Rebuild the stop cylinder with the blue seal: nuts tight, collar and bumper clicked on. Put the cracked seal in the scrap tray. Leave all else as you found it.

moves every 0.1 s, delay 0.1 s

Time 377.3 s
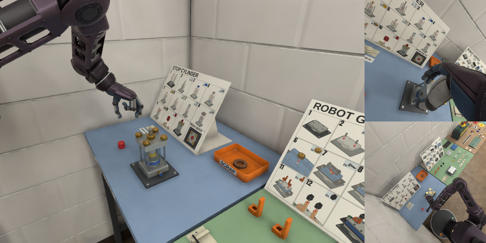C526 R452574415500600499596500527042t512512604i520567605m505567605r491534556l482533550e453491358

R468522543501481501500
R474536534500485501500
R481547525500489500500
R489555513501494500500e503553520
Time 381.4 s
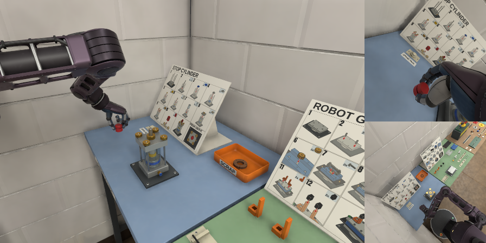C526 R437593435500600501583499555021t512521604i520555605m505555605r492534551l482533545e454519375

R512447486e500450475
R522456477e505460463
R530468469r500501498l500501499
R537481463
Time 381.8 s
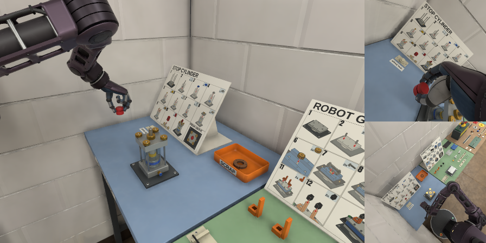C526 R443574428500600501583499555021t512521604i520555605m505555605r492534549l482533544e455501365

R539490460
R540497459
R540499459
R539500460499500500500
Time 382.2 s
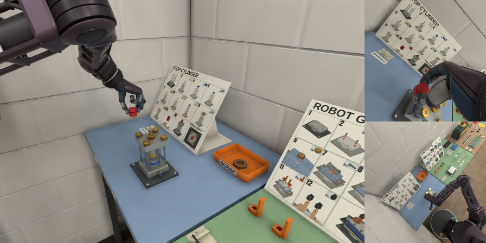C526 R460570413500600501583500556021t512521604i520555605m505555605r492535548l482534543e460498343

R536500462
R528505471
R518509482
R507508492
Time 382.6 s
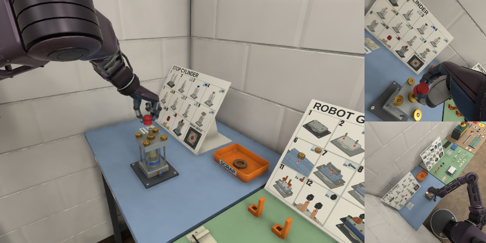C526 R473572399500600500583500556021t512521604i520555605m505555605r492535548l482534543e461502324

hold
hold
hold
hold
hold
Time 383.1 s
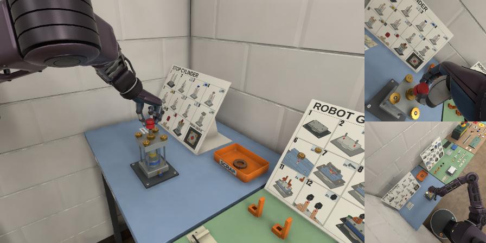C526 R474573398500600500583500556021t512521604i520555605m505555605r492535548l482534543e461503322

R499499501
R499499502
hold
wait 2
R501500501496500506500
